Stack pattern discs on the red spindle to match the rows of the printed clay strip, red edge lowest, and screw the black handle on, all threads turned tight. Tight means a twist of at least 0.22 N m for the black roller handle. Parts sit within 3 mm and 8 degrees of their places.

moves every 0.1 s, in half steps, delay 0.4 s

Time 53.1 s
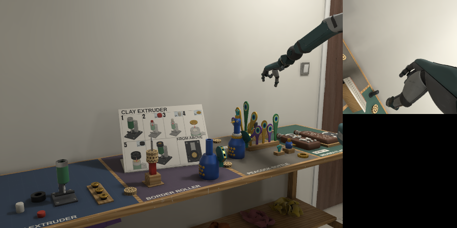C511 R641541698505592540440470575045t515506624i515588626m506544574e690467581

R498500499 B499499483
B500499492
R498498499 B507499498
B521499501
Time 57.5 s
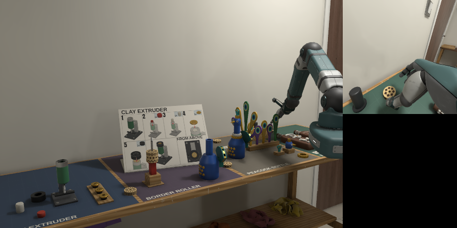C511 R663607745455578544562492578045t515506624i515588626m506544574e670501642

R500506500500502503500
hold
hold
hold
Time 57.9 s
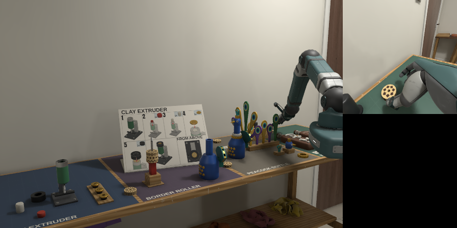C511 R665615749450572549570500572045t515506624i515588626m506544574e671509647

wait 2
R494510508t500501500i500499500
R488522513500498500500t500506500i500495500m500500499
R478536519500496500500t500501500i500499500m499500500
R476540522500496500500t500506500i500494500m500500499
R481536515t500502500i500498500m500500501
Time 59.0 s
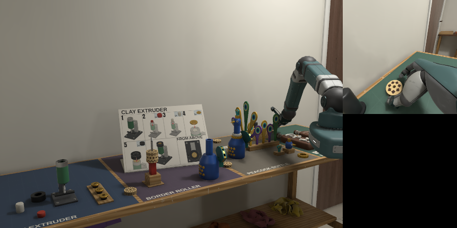C511 R660623753449571548568500573038t515510625i515583626m506544574e670517651

hold
Rt500506500i500495500
Rt500512500i500490500
Ri500489500
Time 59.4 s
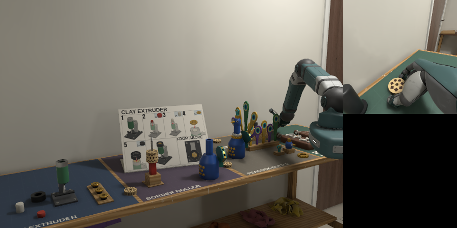C511 R659625754448571547568500574039t515510625i515584626m506544574e669521652

Rt500510500i500489500
Rt500501499i500496499m500500499
Rt500506498i501492498m500500497
Rt501511497i502488497
Rt501512498m500500497
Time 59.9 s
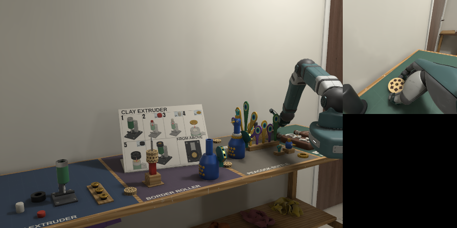C511 R659625754448571547568500574028t515518625i515577626m506544574e669521652

R500498500t501514498i501487498m500500497
R498484499m500500497
R495464496m500500497
R484438488500498500500m500500497
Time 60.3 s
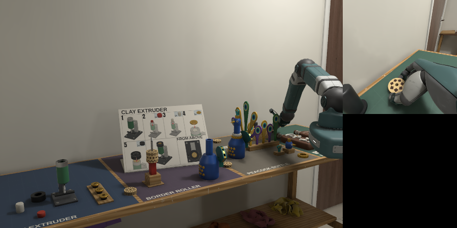C511 R659625754448571547568500574027t515518624i515575625m506544572e669521652

R470420480500494500500
R454414468500492500500m500500497
R441420458500490500500
R433430452500488500500m500500497
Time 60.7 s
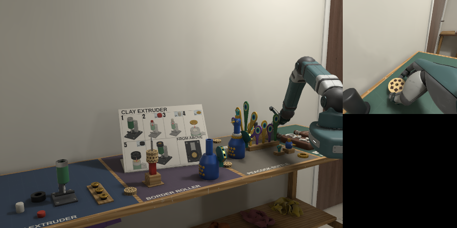C511 R658620754448571547567500574027t515518624i515575625m506544568e669518651

R427436447500488500500
R426442442500486500500
R424448438500486500500m500501499
R421452435497486500500
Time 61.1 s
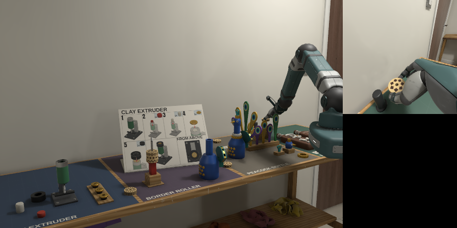C511 R648603746446571544563500578027t515518624i515575625m506544565e665502643

R421456432497484500500
R423460429500484500500
R424462428500484500500
R423464426500482500500
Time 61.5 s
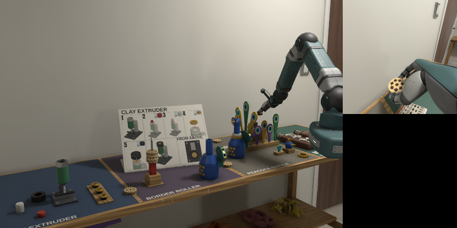C511 R633590733441571539555500584027t515518624i515575625m506544563e660490632

R423466426500482500500
R424468425500482500500
R424470425499482502500
R425470423499480502500
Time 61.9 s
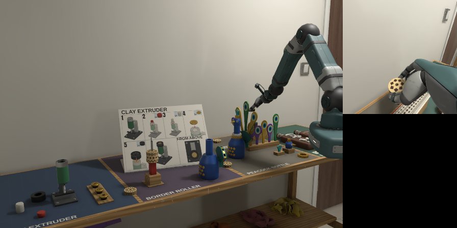C511 R617582718437571531545500589027t515518624i515575625m506545563e656481621

R426470422498480499500
R426470419498478499500
R426472419500478500500
R427474417499478502500
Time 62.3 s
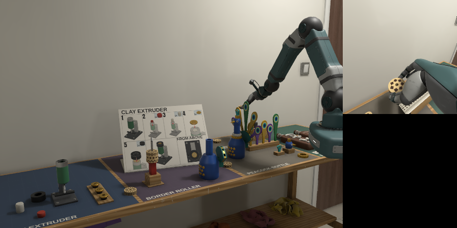C511 R602575701434571523532500595027t515518624i515575625m506545563e654475609

R428476416499478502500
R431478412499478502500
R434480412500478500500
R436486409500476500500
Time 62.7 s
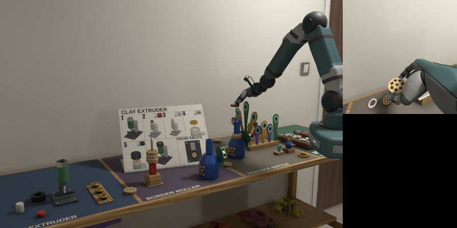C511 R587569684431572513517499598027t515518624i515575625m506545563e653470599

R436488406500476500500
R437490404499476502500
R440494404499476502500
R438496406500476500500
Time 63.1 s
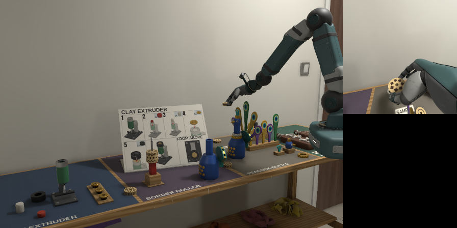C511 R573564666430572501501500600027t515518624i515575625m506545563e654468590

R437498404500474500500
R434500405500476500500
R433502406497476500500
R430502410497476500500
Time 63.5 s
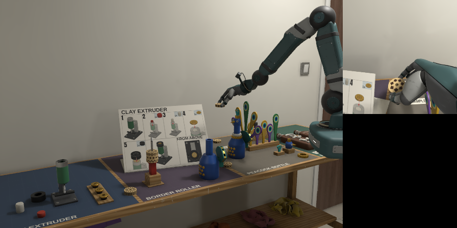C511 R561562645431571489484499599027t515518624i515575625m506545563e655467584

R426502412500476500500
R424504415500476500500
R420502417499478502500
R418502420499480502500
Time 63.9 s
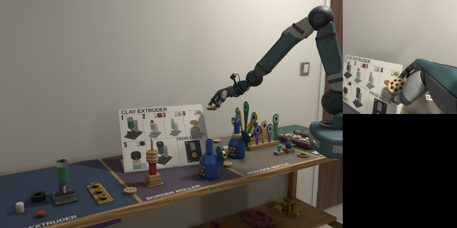C511 R548562626434572477467500594027t515518624i515575625m506545563e652467582

R416504422499480502500
R416506422500482500500
R415504423500482500500
R417504424499484502500
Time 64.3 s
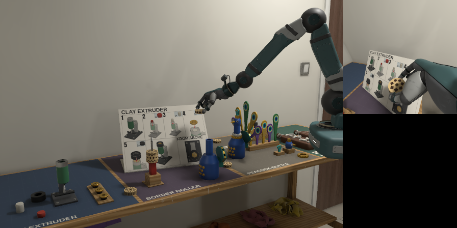C511 R532563608439572466452500587027t515518624i515575625m506545563e644469581

R417504424499484502500
R417508424500484500500
R417510424499486502500
R418516426499486502500
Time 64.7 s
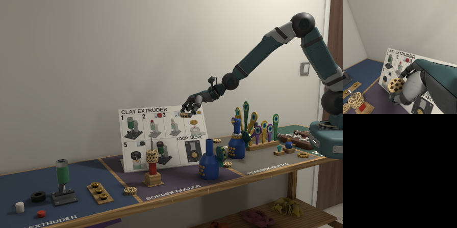C511 R514564592444572458440500580027t515518624i515575625m506545563e633473580

R421522425499488502500
R429530431499488502500
R438536440500490500500
R456530459499494502500
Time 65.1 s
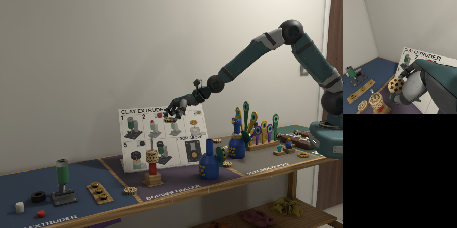C511 R497565575449572452432500573027t515518624i515575625m506545563e620480576

R475522476499496502500
R489512492
R495506496
hold
